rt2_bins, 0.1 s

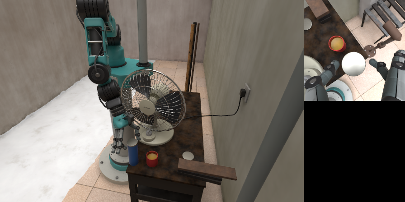R 381 411 119, 12 50 -86, 98 -19 2, 57, tips 0 -36 122, 19 78 115, 0 35 123, -19 78 115. Camera 774 761 618, -73 -46 -51, -53 85 -1

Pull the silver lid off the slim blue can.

0 128 128 129 128 128 128 119 128 128 128 128 128 128 128 128 128 128 128 128
